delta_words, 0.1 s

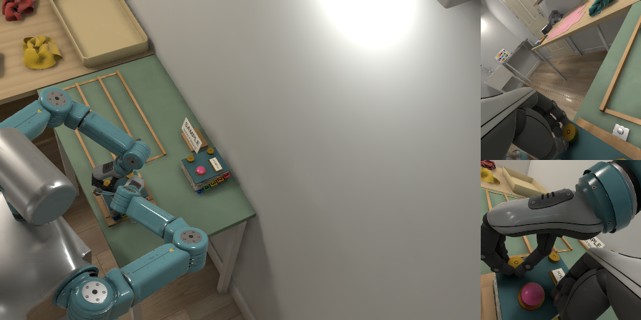R -177 1584 909, -22 97 11, 42 -1 91, 0, tips 21 44 80, 17 48 125, 6 43 74. L -251 1582 944, 0 100 -1, 100 0 8, 4, tips 7 -39 122, 24 -63 126, 5 -53 122. Base. Camera 1665, 10 82 56, 99 -12 0

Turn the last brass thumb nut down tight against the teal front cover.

R right 2 down 8 near 1 tipnear 1t500500500i498509502m500500501 L right 1 down 2 away 6 tipaway 0 open 3t500502500i500498500m500498500 B500500500
